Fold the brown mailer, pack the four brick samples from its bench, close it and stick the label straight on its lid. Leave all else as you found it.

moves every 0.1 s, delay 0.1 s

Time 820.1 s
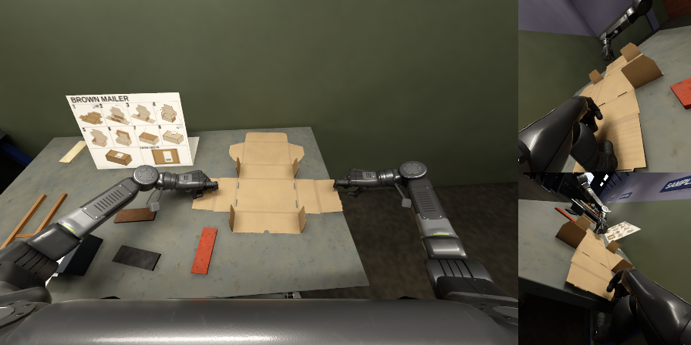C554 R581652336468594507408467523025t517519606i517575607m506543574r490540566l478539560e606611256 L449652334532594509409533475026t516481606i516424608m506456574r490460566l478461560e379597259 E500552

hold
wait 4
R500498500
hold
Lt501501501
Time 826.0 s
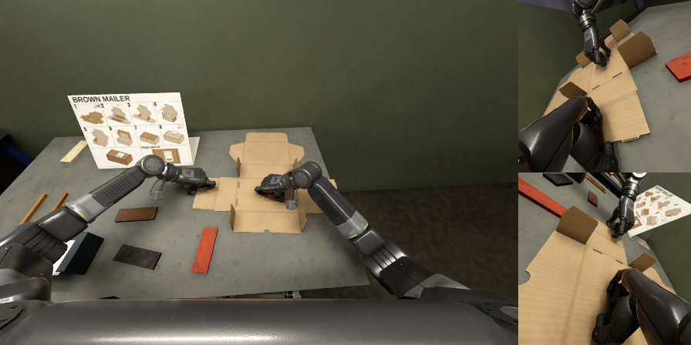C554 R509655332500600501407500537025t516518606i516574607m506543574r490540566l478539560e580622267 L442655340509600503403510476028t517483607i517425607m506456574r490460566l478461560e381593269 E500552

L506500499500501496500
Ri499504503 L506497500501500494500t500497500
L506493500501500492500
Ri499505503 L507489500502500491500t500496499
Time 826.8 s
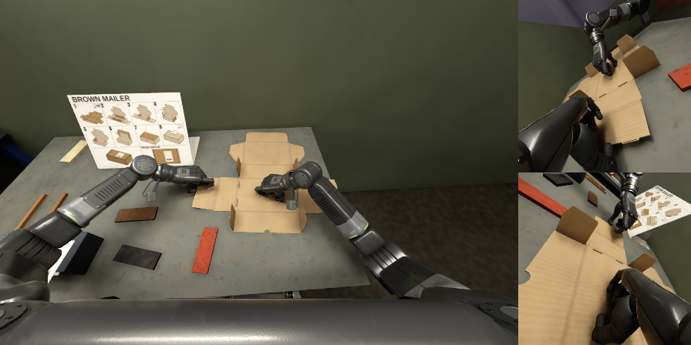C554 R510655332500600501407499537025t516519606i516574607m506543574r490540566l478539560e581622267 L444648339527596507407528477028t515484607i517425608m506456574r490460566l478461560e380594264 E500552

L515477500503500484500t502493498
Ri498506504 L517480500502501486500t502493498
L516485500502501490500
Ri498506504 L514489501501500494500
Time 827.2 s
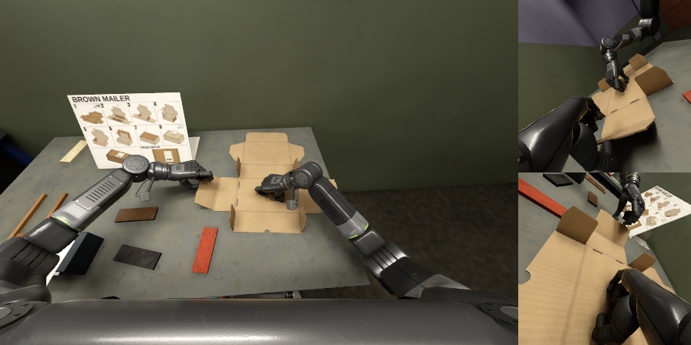C554 R509655332499600501407499537025t516519606i516574607m506543574r490540566l478539560e581622267 L449639339544589511413545479024t516479605i517425608m506456574r490460566l478461560e380596262 E500552

Ri498507504 L508494501500500498500t501498500
Rt499499502 L496505501499500503500t501500500
L484517502498500507500
L477525502498500509500t500501501e497494502
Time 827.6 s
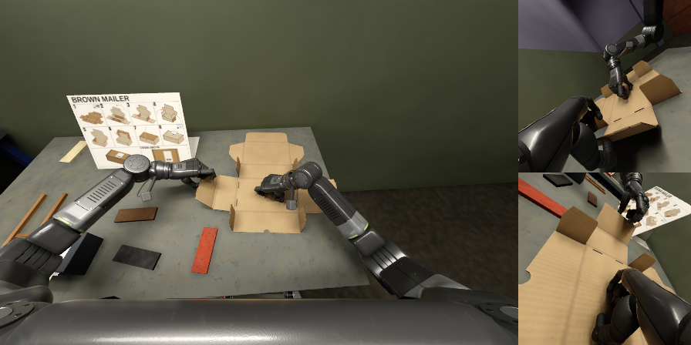C554 R509655332499600501407499537025t516519606i516575607m506543574r490540566l478539560e580622267 L449639339545589511414546479022t517478605i517425608m506456574r490460566l478461560e380596262 E500552

Rt499498502 L478527503497500510500t500502501
Ri498508504 L484526502498500509500t499502501
L491524502498500507500t499502501
L497516501
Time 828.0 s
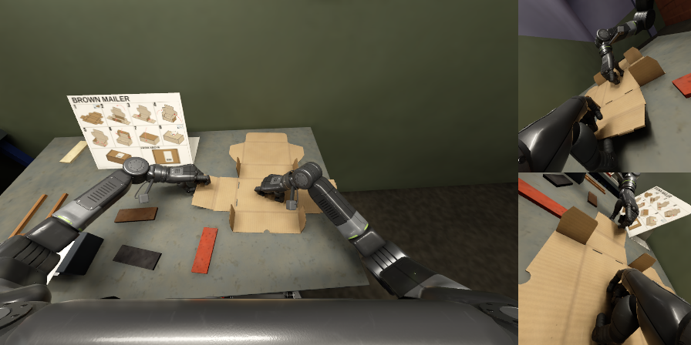C554 R509655332499600501407499537025t516519606i516574607m506543574r490540566l478539560e580622267 L441649339534594508409535478024t517480606i517425608m506456574r490460566l478461560e380596263 E500552

hold
Lt500501500
Ri498509504
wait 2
L500500502
L500501503
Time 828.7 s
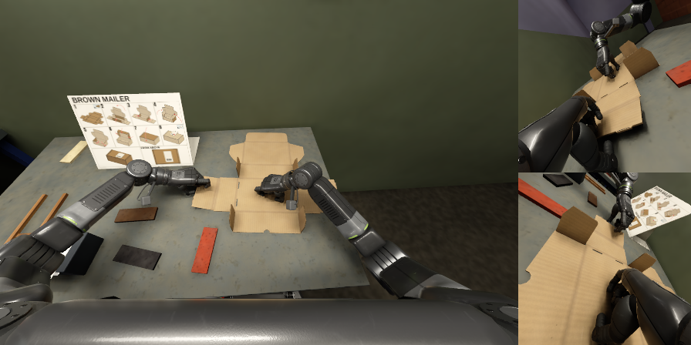C554 R509655332499600501407499537025t516519606i516574607m506543574r490540566l478539560e580622267 L441652339532594508408533478026t517481607i517425608m506456574r490460566l478461560e380596263 E500552

Ri498510504 L500502503
Ri498510505
hold
hold
R502492499i498511505 L500490502
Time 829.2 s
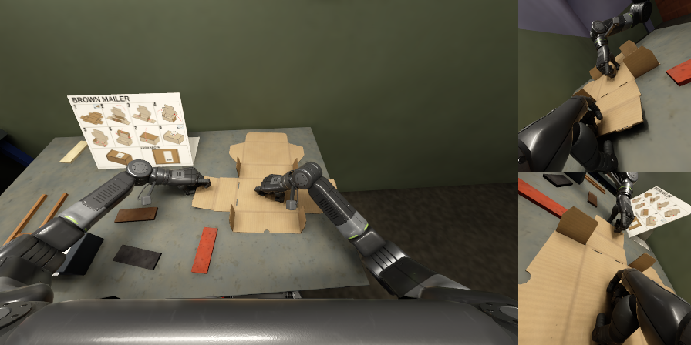C554 R509655332499600501407499537025t516519606i516574607m506543574r490540566l478539560e580622267 L440652340532594508408533478026t517481607i517425608m506456574r490460566l478461560e381597263 E500552

R502471499t500497503 L500481502
R500451500t500499501 L500474502
R502443500t501501498i501495497e499490520 L501473499
R511445500500499501500i502491496 L501472499
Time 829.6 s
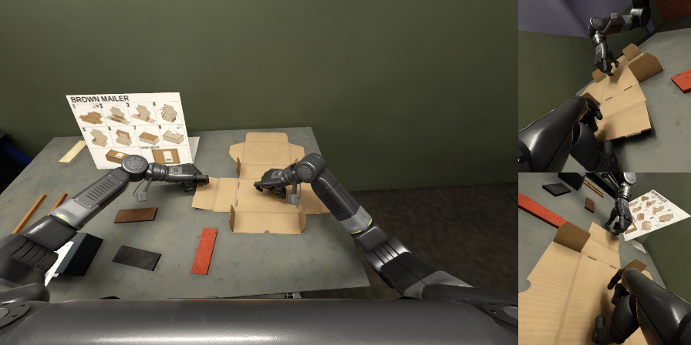C554 R510643330500600500407500536032t516517609i514585612m506543574r490540566l478539560e581620268 L440645339532594507408533478026t517481607i517425608m506456574r490460566l478461560e379594262 E500552

R523452501501499503500 L501473499
R539468502501498505500i501496498 L502474499
R550484503501498506500 L504474499
R558495503502497507500 L506475497500499500500
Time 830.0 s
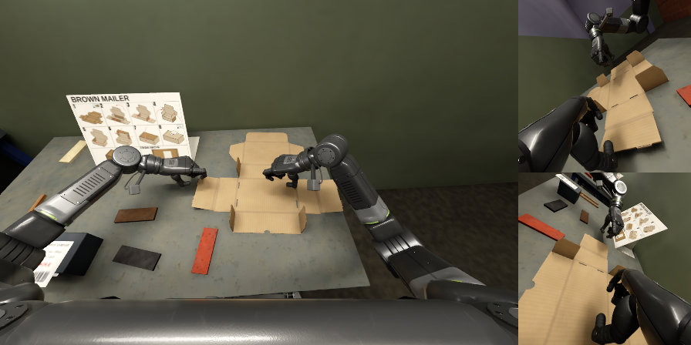C554 R522627331495600502406495534026t517518606i516576607m506543574r490540566l478539560e590615271 L441634339532594508408533478026t517481607i517425608m506456574r490460566l478461560e376589262 E500552

R559499504502497507500 L509477495e493488499
R559500503502497507500 L514485492500498500500
R558500504502497507500e525492477 L518494491500498500500
R558500504502497507500e521492479 L517507491500498500500
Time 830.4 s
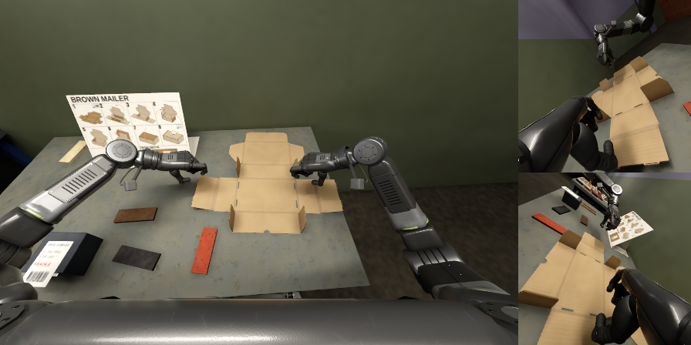C554 R544627333485599504406484530026t517518606i517575607m506543574r490540566l478539560e602612261 L445628337531595508409533476026t517481607i517425608m506456574r490460566l478461560e373586261 E500552

R558501504502497507500e518492483 L513516493
R558501504502497507500 L508523495500499500500
R558501504502497507500 L504525498
R555506504502497507500 L501525499
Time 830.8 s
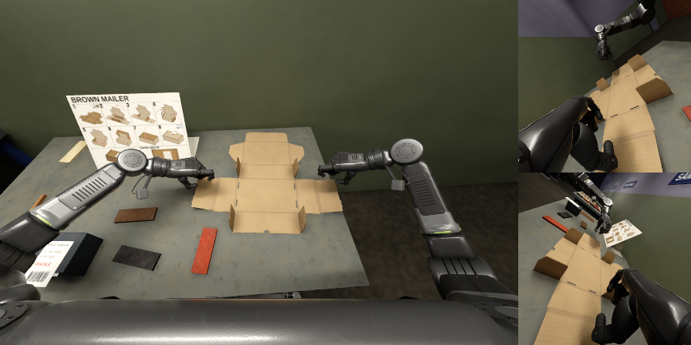C554 R566627335475597507407474526026t517518606i517575607m506543574r490540566l478539560e609608256 L449636335531595509409532474026t517481607i517425608m506456574r490460566l478461560e375589260 E500552

R551515503502498506500 L500525500
R536531502501499504500 L500525500
R520545501 L500525500
R507554500500499500500 L500526499
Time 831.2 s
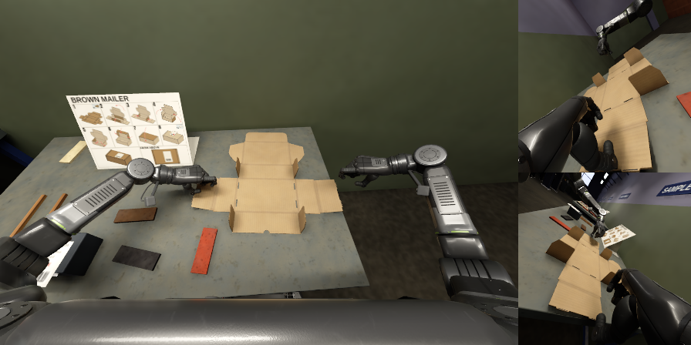C554 R581637336468594508409467524026t517518606i517575607m506543574r490540566l478539560e609608255 L449645335531595509409533474026t517481607i517425608m506456574r490460566l478461560e377594260 E500552

R502553500 L500524499
R500535500 L500516500
R499516500
L499501500
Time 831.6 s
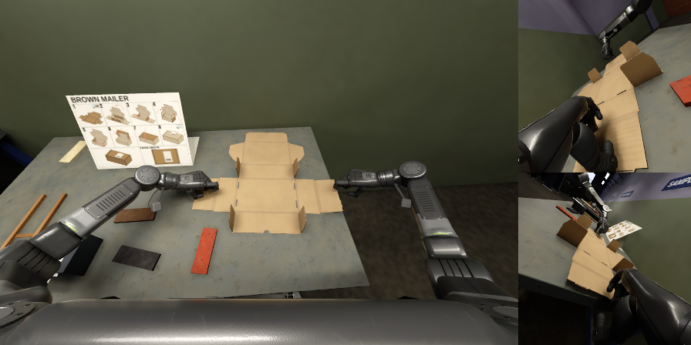C554 R581652336468595508408467523026t517518606i517575607m506543574r490540566l478539560e606611255 L449652335531595509409533474026t517482607i517425608m506456574r490460566l478461560e379597260 E500552

Lt499500500
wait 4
R499499500
hold
hold
hold
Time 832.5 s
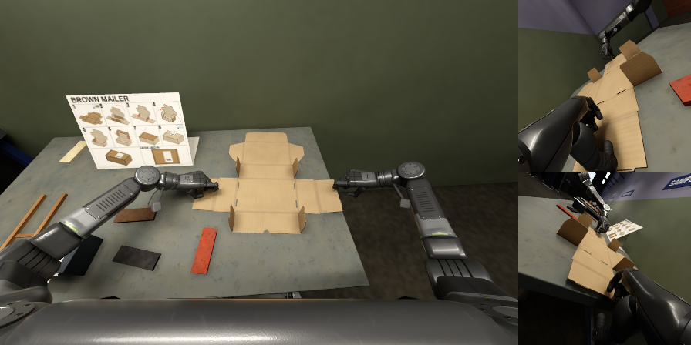C554 R581652336469595508408468523026t517518606i517575607m506543574r490540566l478539560e606611256 L449652335531595509409532474026t516481607i517425608m506456574r490460566l478461560e379597260 E500552

R500477500 L497497500t499501499
R499455500 L494494500
R497441500 L492492501500500500500
R491444498499501499500 L492494501499500502500
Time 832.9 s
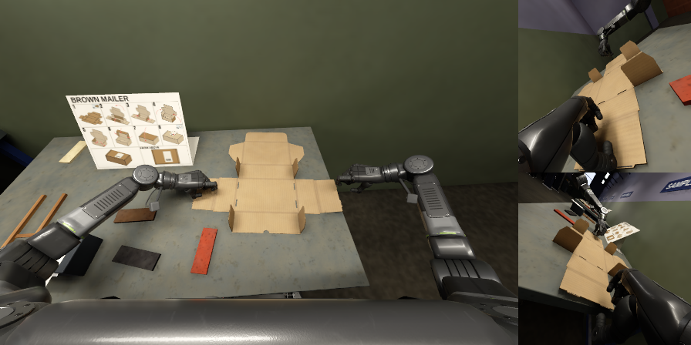C554 R581639336469595508408468523026t517518606i517575607m506543574r490540566l478539560e609608255 L447651335531595509409532474026t516482606i517425608m506456574r490460566l478461560e378596259 E500552

R475456498499501497500 L493496502499501503500t501500501
R459471497498502495500 L494498503499501504500
R446486496498502494500 L495499503499501503500
R441494495498503494500 L495499503499500504500
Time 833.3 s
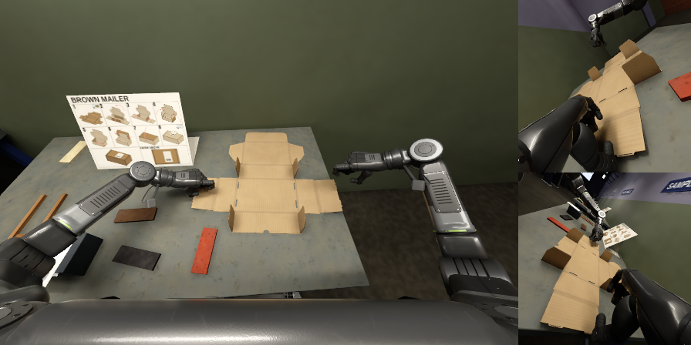C554 R567626335475597507407474526026t517518606i517575607m506543574r490540566l478539560e609608256 L444650336527596507407528475026t516482607i517425608m506456574r490460566l478461560e378594261 E500552

R440500495498503493500 L495500502499501504500
R440500496498503493500 L496499502499501504500
R441500496498503493500 L496499503499501503500
R440500496498503494500 L497499503499500504500
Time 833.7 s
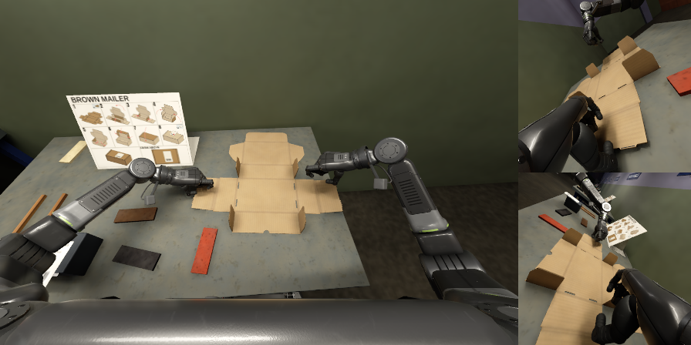C554 R545626333485599504406484530026t517518606i517575607m506543574r490540566l478539560e603611262 L443650337522597506406523475026t516482607i517425608m506456574r490460566l478461560e378593263 E500552

R441500495498503493500e469511523 L497500503499500504500
R441500495498503493500 L497500502499501504500
R441502495498503493500 L497500502499501503500
R444508496498503493500 L497500502499501504500
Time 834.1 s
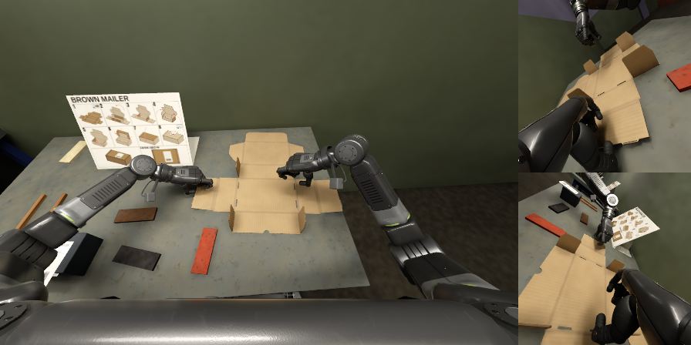C554 R522627332495600501406495534026t517518606i517575607m506543574r490540566l478539560e590615271 L441650338517598504405518476026t516482607i517425608m506456574r490460566l478461560e379593264 E500552

R456523496499502495500 L497500502499501504500
R470539497499501497500 L497499502499501504500
R487552498 L497500502500500504500
R497554499 L498500502500500504500
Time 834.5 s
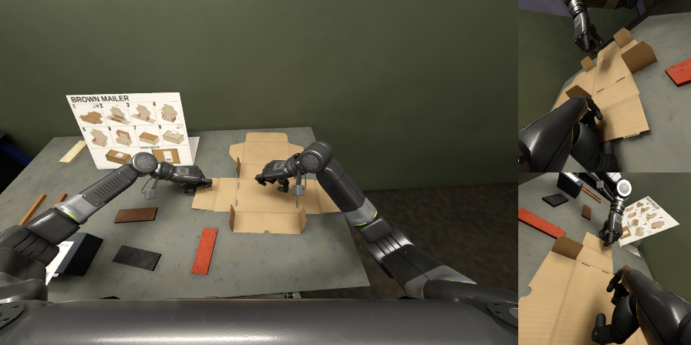C554 R509640331500600499407500536026t517518606i517575607m506543574r490540566l478539560e582619272 L440651339512599503404513476026t516482607i517425608m506456574r490460566l478461560e379592266 E500552

R501546499 L499505501
R502535498 L500510500
R501522499501501500500 L501513499
R501516500 L501512499
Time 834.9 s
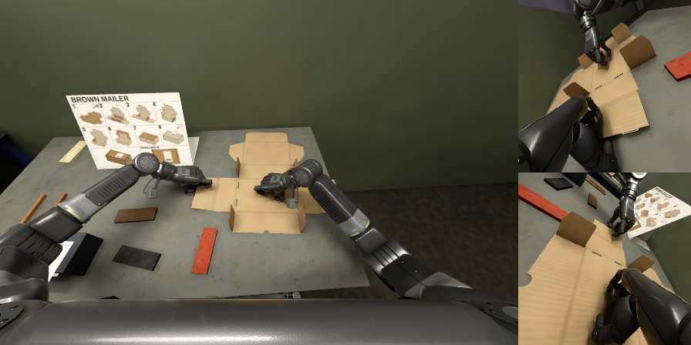C554 R509655331500600500407500536026t517518606i517575607m506543574r490540566l478539560e581622266 L439654339510599503403511476026t516482607i517425608m506456574r490460566l478461560e380593266 E500552

R501511500 L502508500
R501512499 L503507500e501500503
R501513499 Le501500502
Rt500500501i500500502
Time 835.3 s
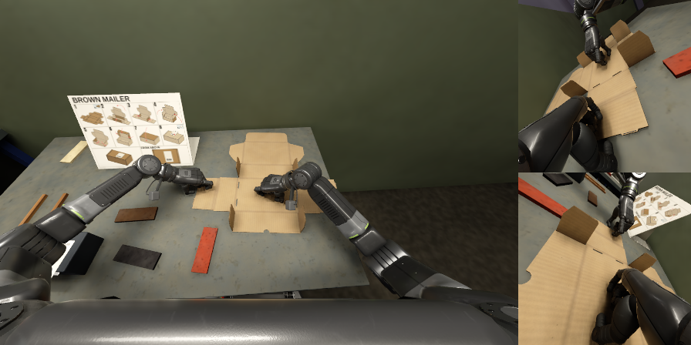C554 R509655332500600501407500537026t516519606i517575606m506543574r490540566l478539560e581622268 L439655341510599504403510476026t516482606i517425608m506456574r490460566l478461560e380593269 E500552

Ri499500502 Li499500500
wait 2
L505506500
Ri499501502 L509506500499501499500
L512506500
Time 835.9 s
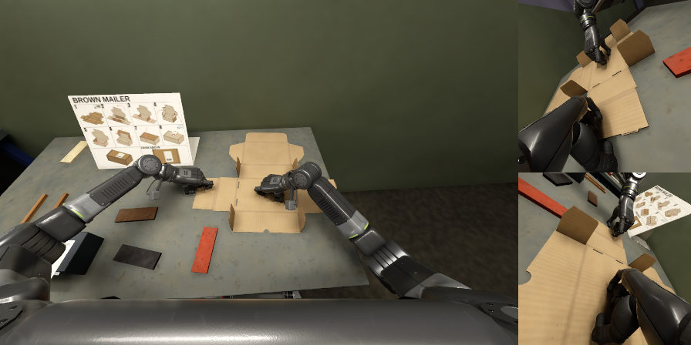C554 R509655332500600501407499537025t517519606i516575607m506543574r490540566l478539560e581622268 L439655341509600504403510476026t516482606i516425607m506456574r490460566l478461560e381593269 E500552

L512506500
Rt499500501i499502503 L509506500
L508506500t501499500
hold
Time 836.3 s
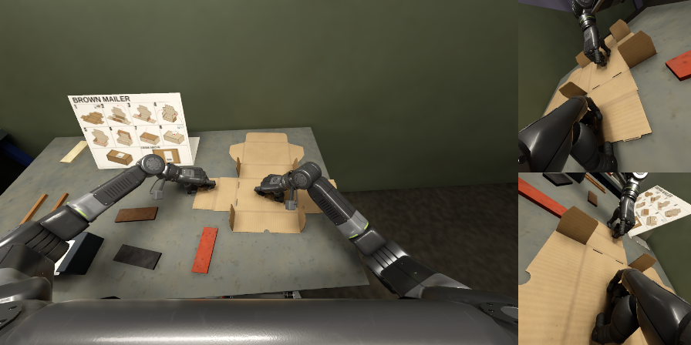C554 R509655332500600501407499537025t516519606i516574607m506543574r490540566l478539560e581622268 L442655341509600503403509477027t516483607i516425608m506456574r490460566l478461560e382594270 E500552

Ri499503503 Lt501498500
hold
Ri499504503 L507507499t501497500
hold
Ri499505503 L507506499
L507504499499500497500t502496499
L507503499500500495500t502495499
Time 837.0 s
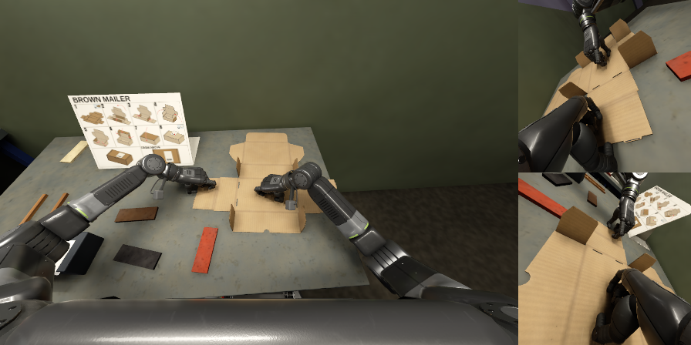C554 R509655332500600501407499537025t516519606i516574607m506543574r490540566l478539560e581622268 L442655341509600503403509477028t515483607i516425608m506456574r490460566l478461560e382594270 E500552

Rt499499502 L507501500501500494500
Ri499506504 L507500500501500493500
L507498500500501493500t503494499
L507497500500501493500
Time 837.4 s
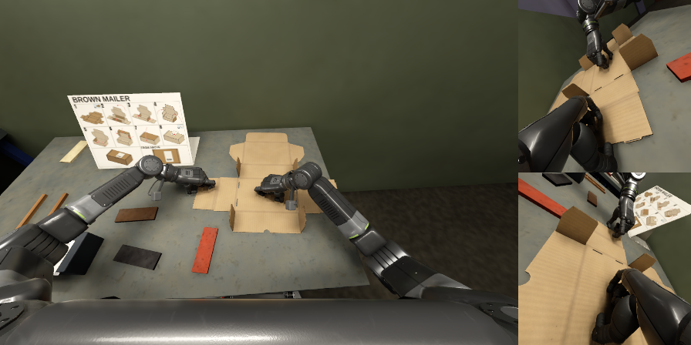C554 R509655332500600501407499537025t516519606i516574607m506543574r490540566l478539560e581622267 L442655340516599504404516477028t515484607i516425608m506456574r490460566l478461560e382595268 E500552

L507495500501500494500t503493498
Ri498507504 L507495500501500495500
hold
Ri498508504 Lt503493498
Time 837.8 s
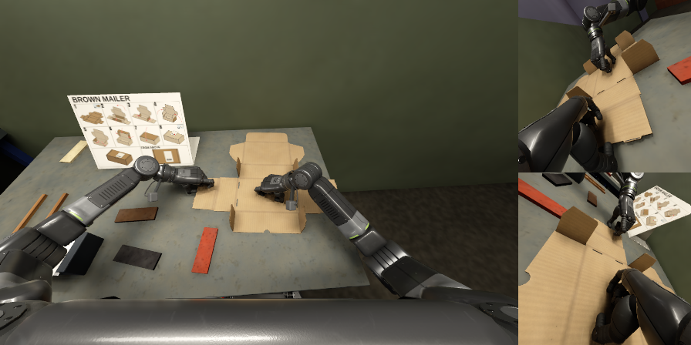C554 R509655332499600501407499537025t516519606i516574607m506543574r490540566l478539560e582622267 L442653340521598506405522478027t516483607i516425608m506456574r490460566l478461560e381595266 E500552

Lt503493498
Lt503492497
Rt498498502i498509504 L508499500
L508497500500500498500
L509494500500500497500
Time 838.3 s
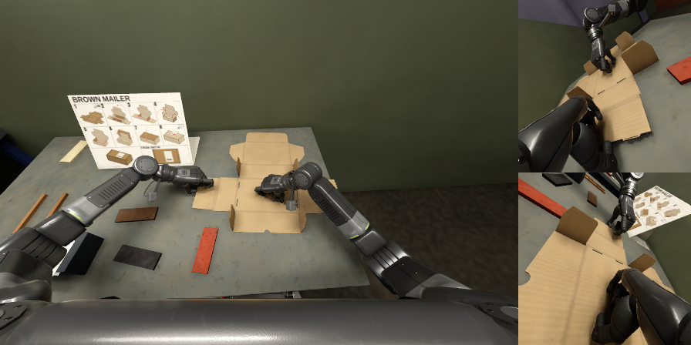C554 R509655332499600501407499537025t516519606i516574607m506543574r490540566l478539560e582622267 L442653340522597506405522478025t516481606i516425608m506456574r490460566l478461560e381595266 E500552

Ri498510504 L510492500500500496500t503494498
L510490499500500494500
L512488499501500492500t503495499
Ri498510504 L513486499502500490500t503496499
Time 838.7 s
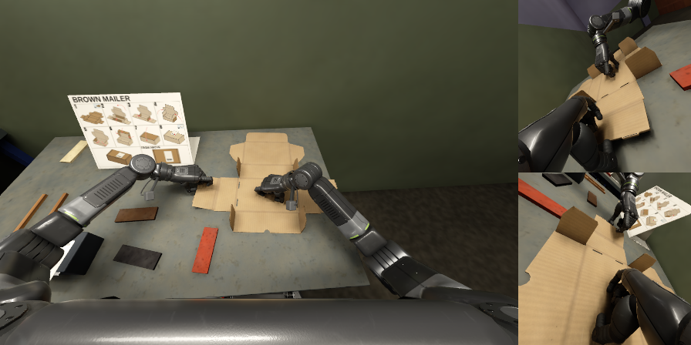C554 R509655332499600501407499537025t516519606i516574607m506543574r490540566l478539560e582622267 L443648340528596507407528478024t516480605i516425608m506456574r490460566l478461560e381595265 E500552

Rt499498502i498511504 L515482499503500488500
L517480499503500486500t503497500
L517482499502500487500
L516485500501500489500t502499501
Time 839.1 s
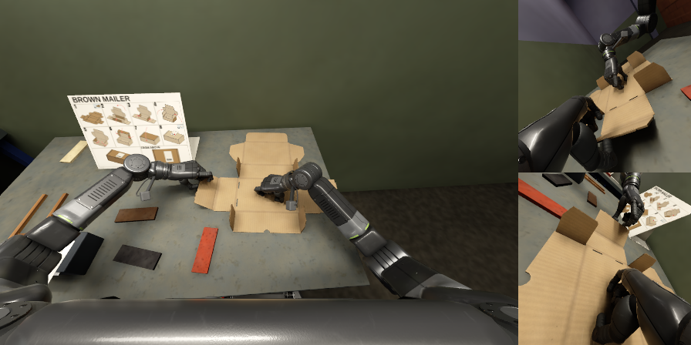C554 R509655332499600501407499537025t516519606i516575607m506543574r490540566l478539560e581622267 L448641340542590510412544480022t518478605i516425608m506456574r490460566l478461560e380596262 E500552

L511488502
Lt499501501
Ri498510505 L495506501499500503500e497495501
Rt499497503 L484518502498500507500t498501501
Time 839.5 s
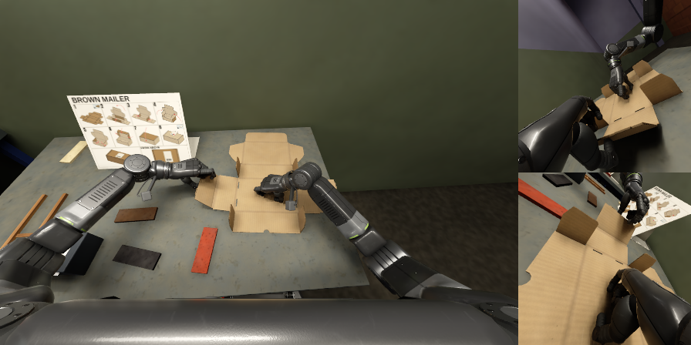C554 R509655332499600501407499537025t516519606i516575607m506543574r490540566l478539560e581622267 L450638340546588511414547480024t518479606i516425608m506456574r490460566l478461560e380597262 E500552

L477525503498500510500t499501500
Rt499497503 L478527503498500510500t499501500
L484526502498500509500t499501500
Rt499496502 L491524501498500507500t499501500
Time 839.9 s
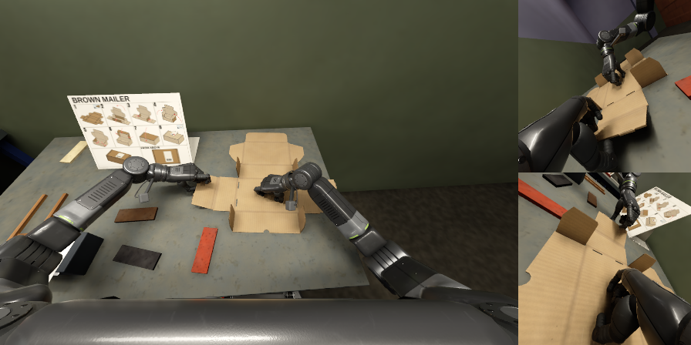C554 R509655332499600501407499537025t516519606i516575607m506543574r490540566l478539560e581622267 L441648340535593509409536479025t517480607i516425608m506456574r490460566l478461560e380596263 E500552

L497516501
hold
Ri498511504
Rt500496502
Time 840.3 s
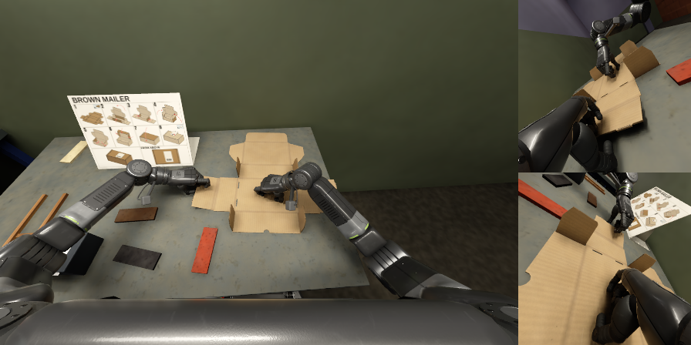C554 R509655332499600501407499537025t516519607i516575608m506543574r490540566l478539560e581622267 L440652340532594508408533478025t516481607i516425608m506456574r490460566l478461560e381597263 E500552

hold
R502502500 L501493502499500503500
R502482500e499499506 L502481502498500508500
R508466500e504495509 L511475500497499511500
R519457502500499501500t500502499i500499500 L524478497497499511500
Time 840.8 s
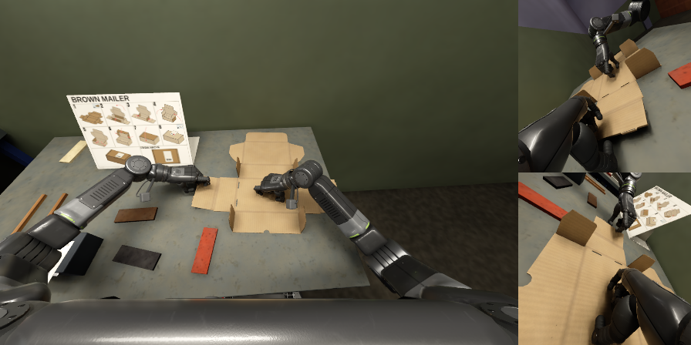C554 R509651331500600500407500537034t516515608i515584611m506543574r490540566l478539560e581621267 L441648339526596506406527478025t516481607i516425608m506456574r490460566l478461560e380594263 E500552

R536467502501498502500t500503498i501492497 L537486494497499509500
R548483502501498504500i501491496 L542492494498499507500
R555496502501498504500i501494497 L543496493499499506500e510502516
R557501503501498504500 L542497493499499505500e512503517
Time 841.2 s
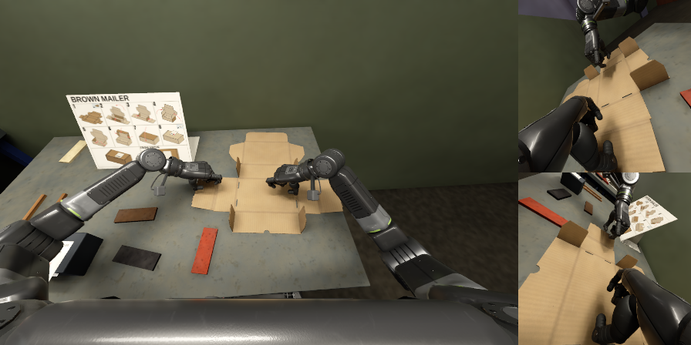C554 R525641332496600502406496535027t516518607i516576608m506543574r490540566l478539560e593617265 L455643337514599503404514475025t516481607i516425608m506456574r490460566l478461560e381592269 E500552

R557502504501498504500 L542497494499499504500e515505518
R556502503501498504500 L542498494499499504500
R557502504501498504500 L542498494499498505500
R557502503501498504500e520489485 L542498493499498505500
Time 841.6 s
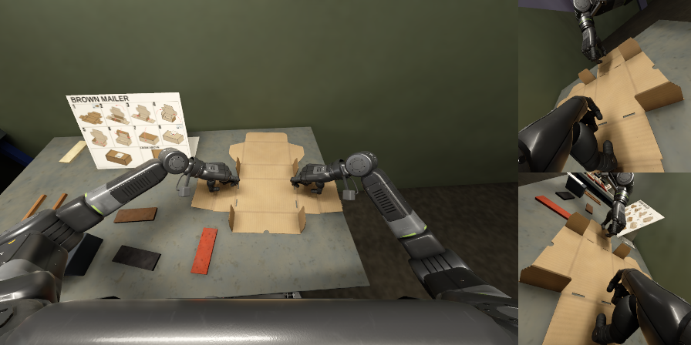C554 R547642333490599503406490532026t516518607i516576607m506543574r490540566l478539560e604612258 L471643335507600502404508474025t516481607i516425608m506456574r490460566l478461560e388594277 E500552

R556503503501498504500 L541499494499499505500
R555503503501498504500 L541502493499499504500
R550510503502498504500 L534510495499499504500
R538524502502498505500 L522523496
